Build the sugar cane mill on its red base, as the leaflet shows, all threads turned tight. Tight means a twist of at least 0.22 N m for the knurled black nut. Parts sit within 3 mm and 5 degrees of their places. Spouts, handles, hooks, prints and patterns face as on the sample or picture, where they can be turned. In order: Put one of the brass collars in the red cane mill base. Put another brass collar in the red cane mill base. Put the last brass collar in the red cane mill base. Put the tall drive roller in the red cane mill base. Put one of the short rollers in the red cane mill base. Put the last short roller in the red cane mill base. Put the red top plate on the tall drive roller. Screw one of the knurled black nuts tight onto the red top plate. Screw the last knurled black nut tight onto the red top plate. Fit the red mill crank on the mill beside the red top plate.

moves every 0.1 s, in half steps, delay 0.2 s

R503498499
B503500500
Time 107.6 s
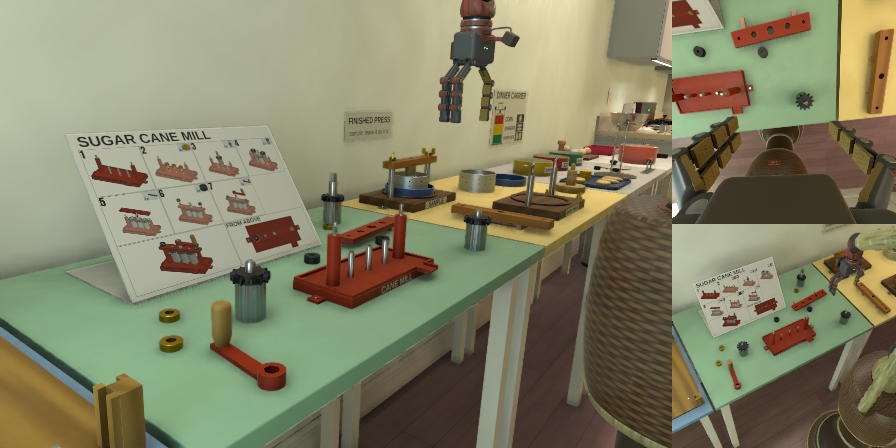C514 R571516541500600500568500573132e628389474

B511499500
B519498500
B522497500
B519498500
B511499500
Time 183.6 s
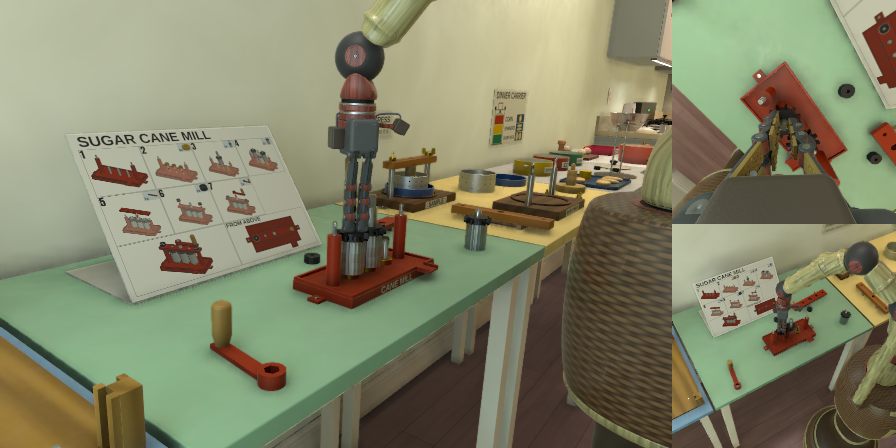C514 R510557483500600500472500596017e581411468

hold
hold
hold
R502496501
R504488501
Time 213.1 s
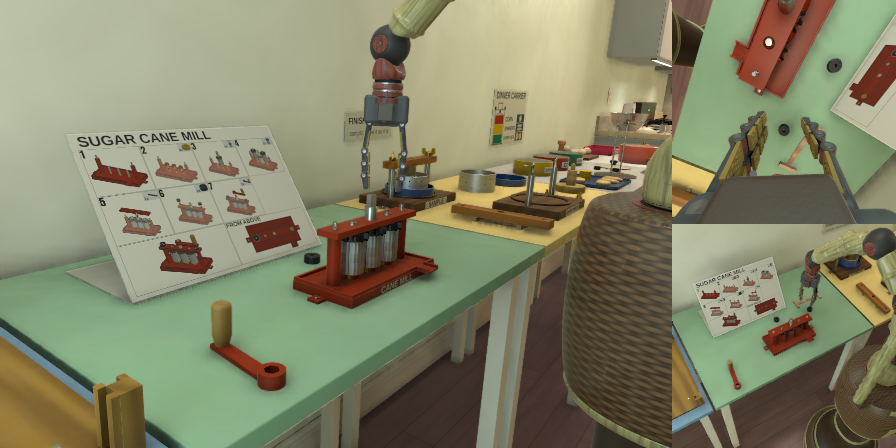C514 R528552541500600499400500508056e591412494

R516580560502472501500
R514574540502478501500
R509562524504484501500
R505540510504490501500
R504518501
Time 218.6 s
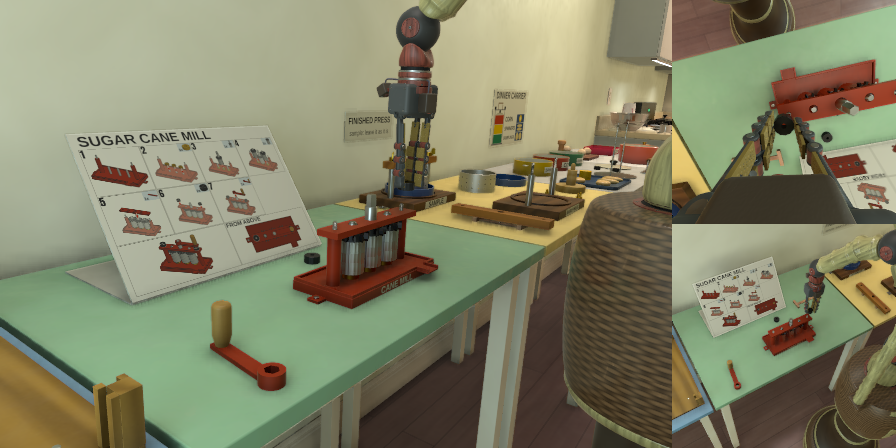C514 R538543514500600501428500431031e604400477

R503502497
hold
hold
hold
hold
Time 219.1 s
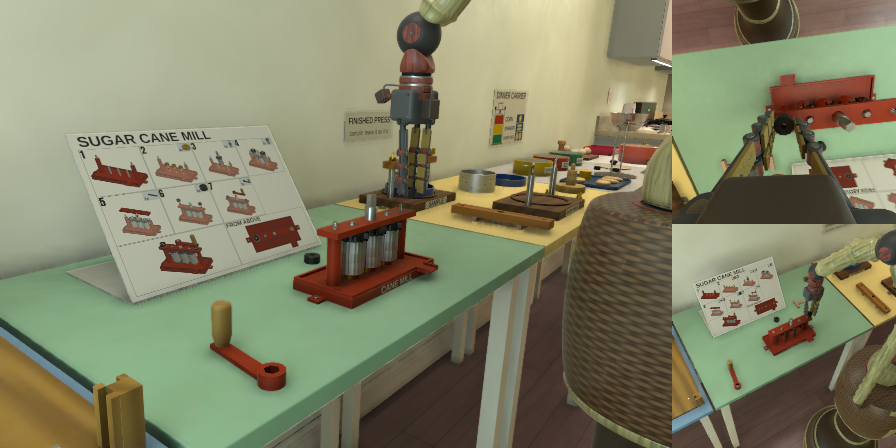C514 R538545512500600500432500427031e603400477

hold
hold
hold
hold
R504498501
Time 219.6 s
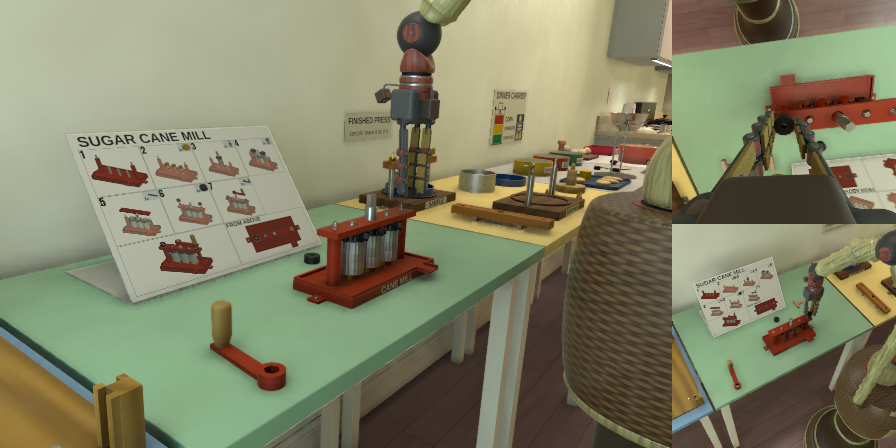C514 R538545512500600500432500427031e603400477

hold
hold
hold
R502496501
R501498503
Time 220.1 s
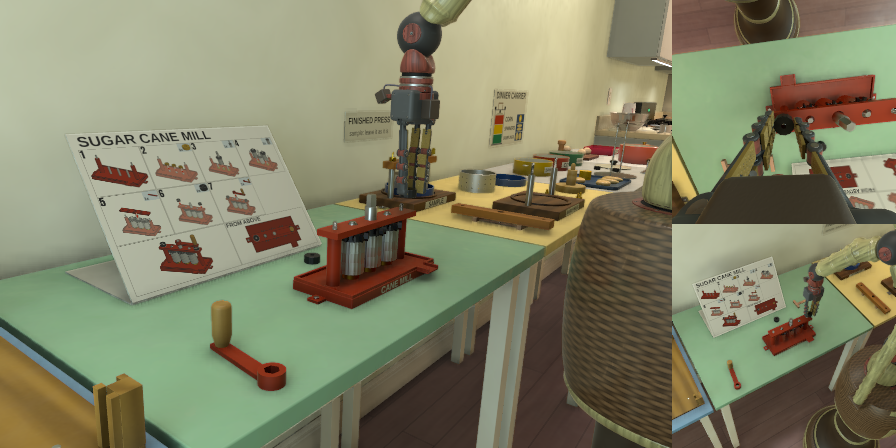C514 R538545512500600500432500427031e603401477

R499500504
R498502506
R497502508
R497504508
R498504506
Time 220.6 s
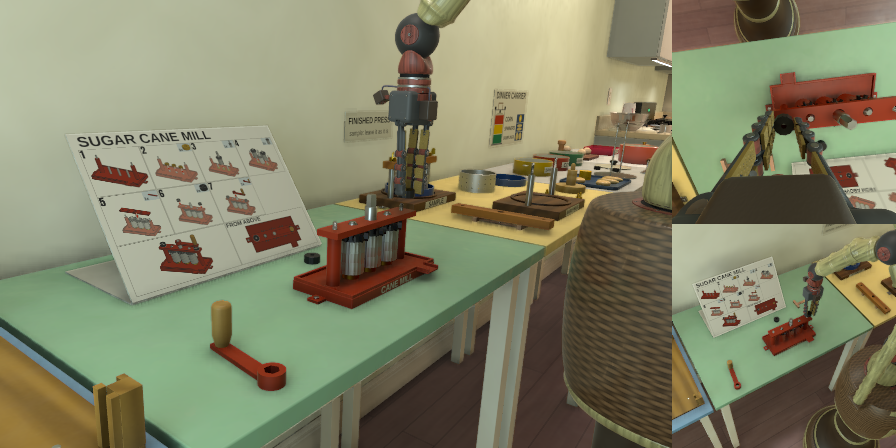C514 R537546514500600500432500427031e602401478

R499504504
R499504504
R499506504
R501508503
R504508501
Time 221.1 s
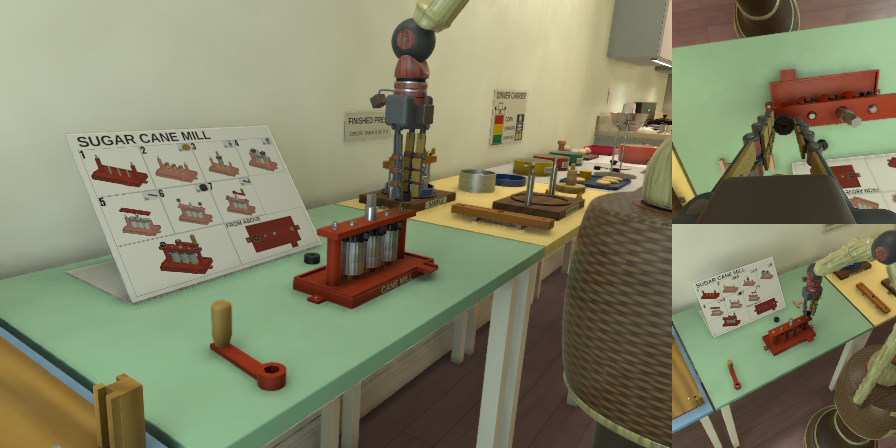C514 R536548515500600500432500427031e600403479

R504508499
R504508499
R503508499
R502508501
R502506501
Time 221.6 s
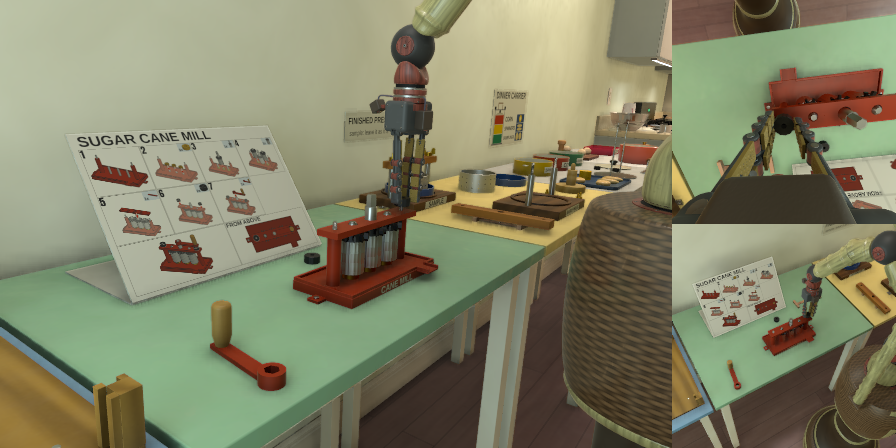C514 R536551515500600500432500427031e598404480

hold
R504502501
hold
hold
R504502501500526500500
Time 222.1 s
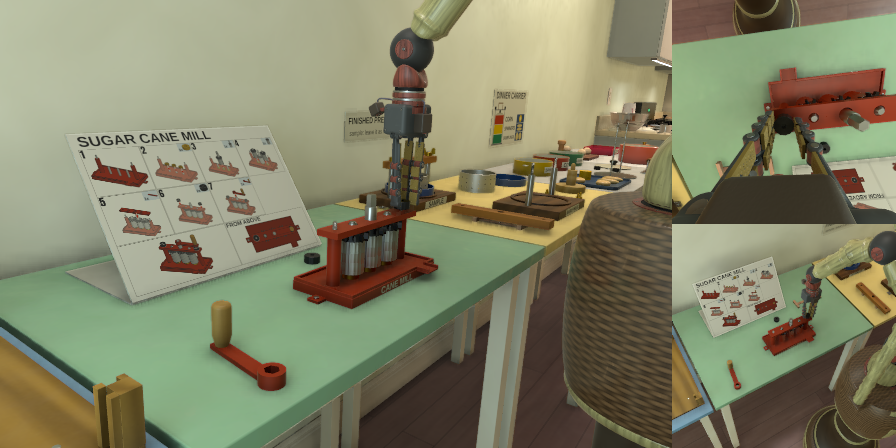C514 R536552515501600500432500427031e597405481

R504502501500554500500
R504500501499578502500
R502500501500596500500
R502500501500604500500
R504498501501606503500
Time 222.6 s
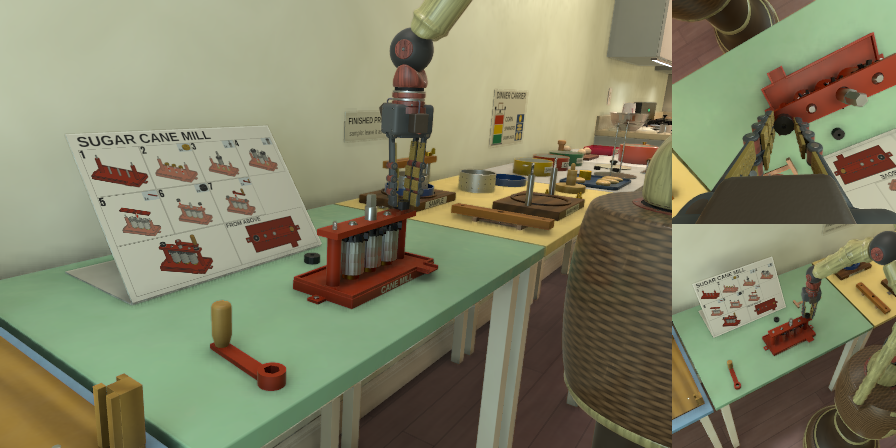C514 R536552515501600500402501480031e597405481

R504498501502606501500
R504498501500606500500
R503498503500606500500
R503498503502606501500
R503498503502606501500
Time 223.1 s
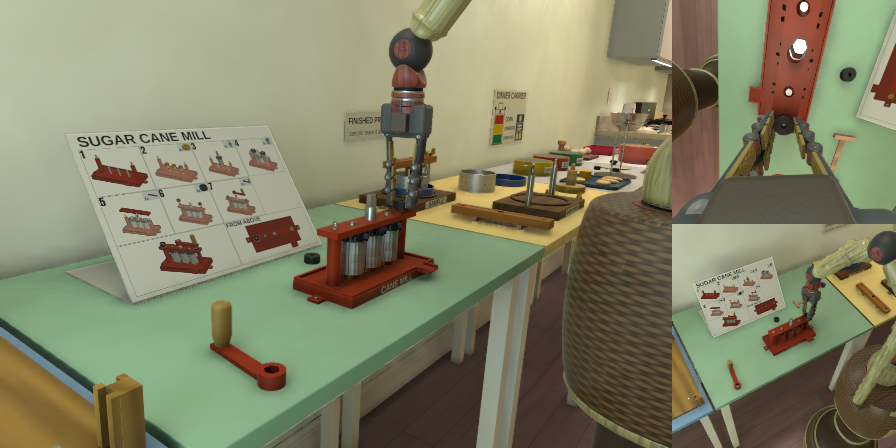C514 R535552515501600499421501562031e597405481

R503498503500606500500
R505498504502606501500
R506498502502606501500
R506498502500606500500
R506498502500606500500
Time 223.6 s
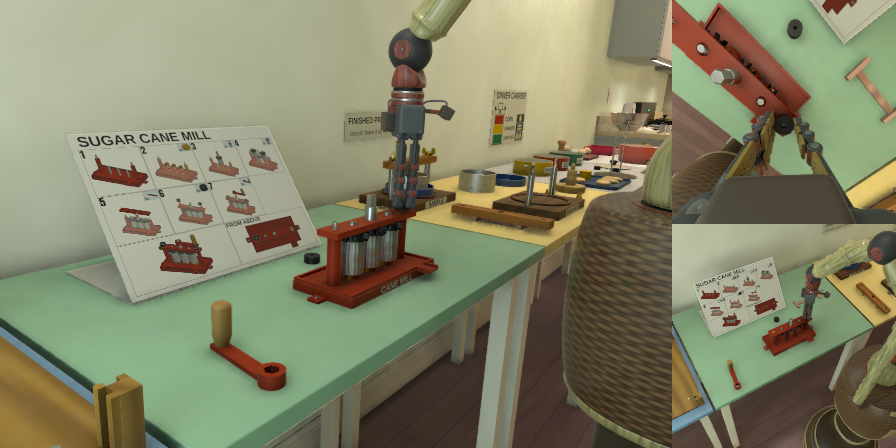C514 R535552515500600500506500600031e597405481

R506498502502604501500
R506498502502604501500
R506498502500606500500
R506498502500606500500
R506498502500604500500
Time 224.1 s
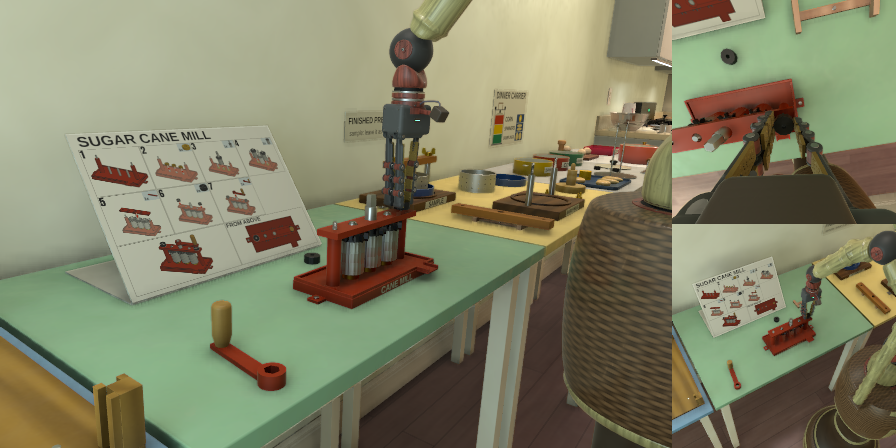C514 R535552516500600500590500543031e597405481

R506498500500604500500
R506498500500606500500
R506498500500606500500
R504498499500604500500
R504498499500604500500
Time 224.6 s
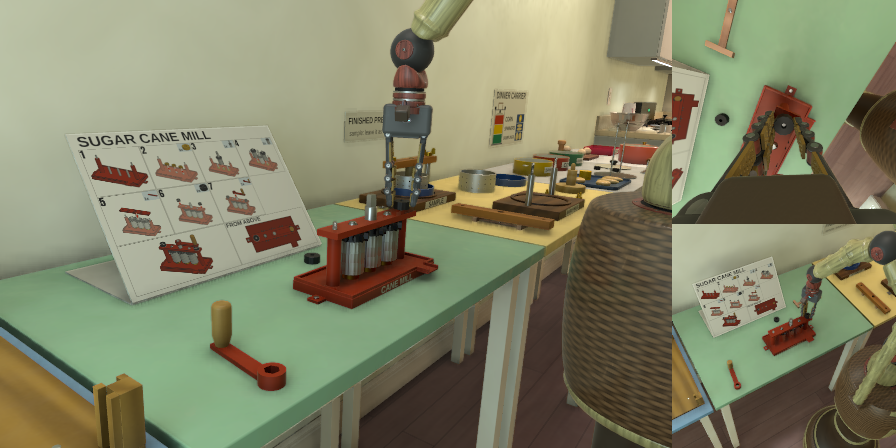C514 R536552516500600500587500451031e598405481

R504498499500604500500
R504498499500606500500
R504498499500606500500
R504498499500602500500
R504498499500588500500
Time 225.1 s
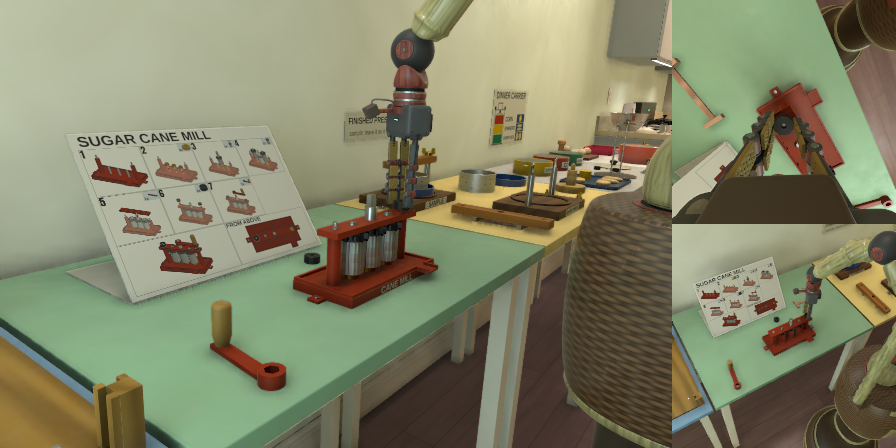C514 R536552515500600500510500400031e598405481

R504498499500568500500
R504498501500538500500
R504498501500514500500
hold
hold
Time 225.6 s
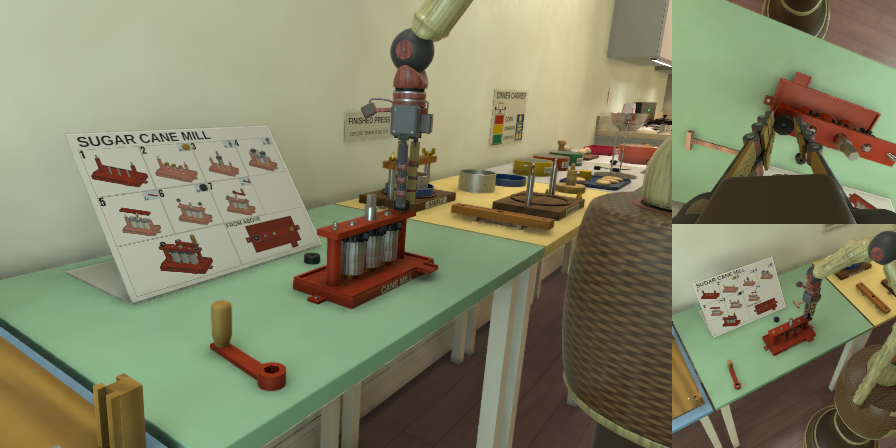C514 R536552515500600500469500405031e598405481

R504496501500500500500
hold
hold
hold
R504496501500498500510
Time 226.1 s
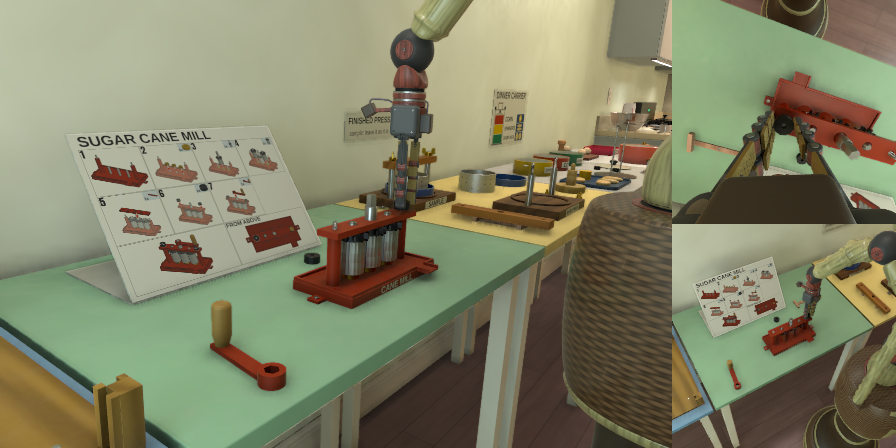C514 R536552515500600500468500405031e598405481

hold
hold
hold
hold
hold
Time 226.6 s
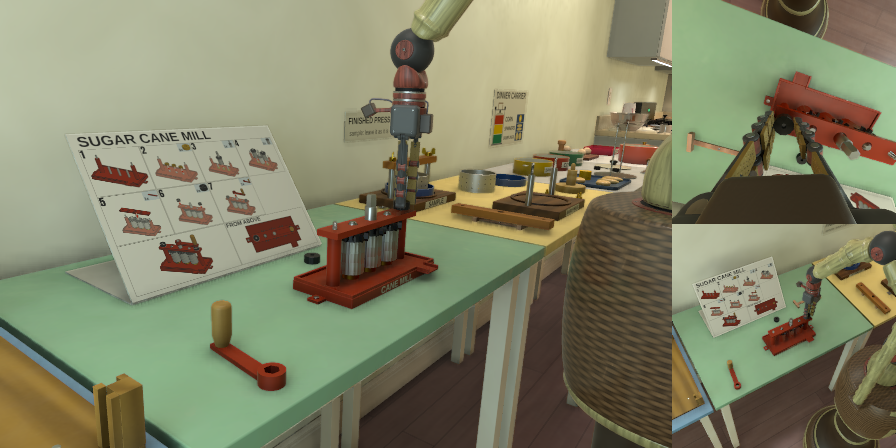C514 R536552515500600500469500405038e598405481

R503496499500498500500
R503498499500478500500
R502498501500452500500
R502496501500426500500
R504496501500406500500
